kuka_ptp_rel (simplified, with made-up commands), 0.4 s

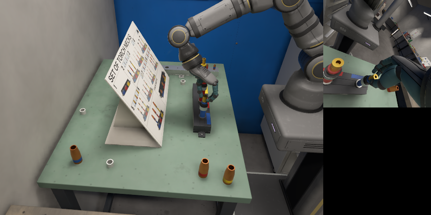R joints 7 33 16 85 14 92 -143, 419 86 133, 0 0 -100, -86 51 0, 15, tips 13 26 104, 20 54 105, 5 53 105. Torso joints 568. Base. Camera 515 742 627, 6 -76 -64, -100 -7 0

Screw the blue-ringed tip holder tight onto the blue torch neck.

GRIP(6.9)
SET_thumb({thumb_x 0.2, thumb_y -0.2, thumb_z 0.2})
SET_index({index_x 0.0, index_y -4.3, index_z 0.6})
SET_middle({middle_x 0.0, middle_y -2.7, middle_z -0.2})
